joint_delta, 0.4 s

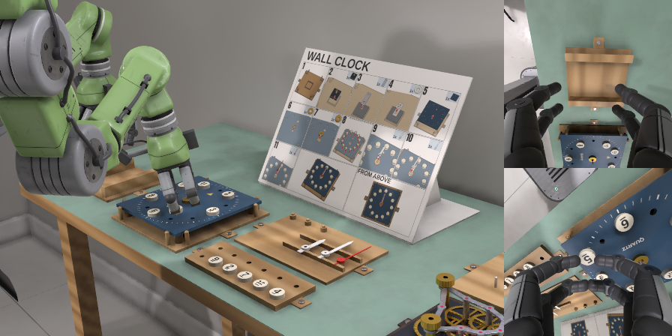R joints -36 -13 25 93 125 125 112, 394 -28 56, 16 -11 -98, 54 84 -1, 17, tips 18 -17 132, 18 16 132, -18 6 127, -18 -7 127. L joints 17 4 2 108 116 152 -81, 426 306 93, 0 0 -100, 100 0 0, 80, tips 18 48 147, 18 -48 147, -18 -48 146, -18 48 146. Torso joints 823. Base. Camera -297 -1075 588, 59 73 -35, 76 -64 -6

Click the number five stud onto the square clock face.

R473544479461515479542485t500506496i500490495m500501500r500499500 L500500500500500500500501t500500500i500500500m500500500r500500500 B500500500
